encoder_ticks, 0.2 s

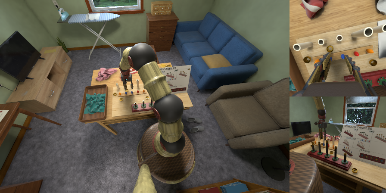R joints -3 27 28 82 0 42 32, 651 33 112, -1 0 -100, -48 -88 1, 52. Torso joints 249. Camera 40 161 925, 46 -24 -86, -45 -89 0
2014,2358,2369,2986,2047,2530,2406,52,249

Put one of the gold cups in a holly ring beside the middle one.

1997,2416,2359,2931,2049,2529,2433,52,249
